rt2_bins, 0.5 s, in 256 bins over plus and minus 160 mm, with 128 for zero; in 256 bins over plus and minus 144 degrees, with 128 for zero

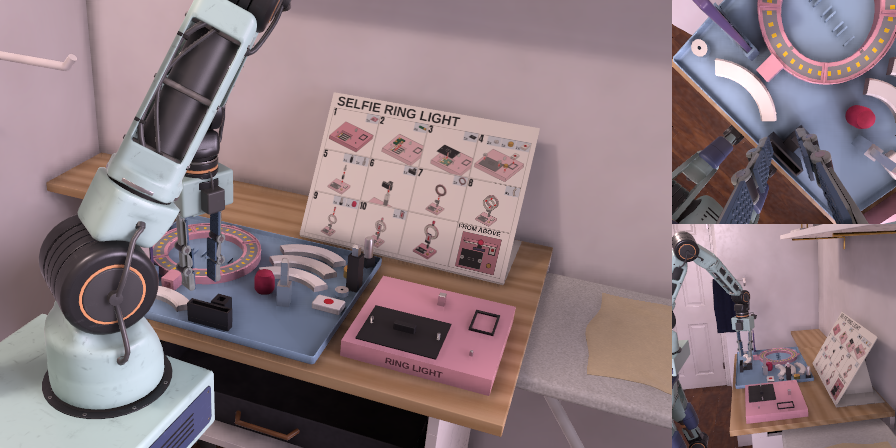R 387 102 84, 0 -1 -100, 91 -40 0, 36. Base. Camera -559 -526 754, 82 34 -45, 41 -91 5

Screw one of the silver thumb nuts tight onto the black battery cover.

0 109 218 124 128 128 147 189 128 128 128
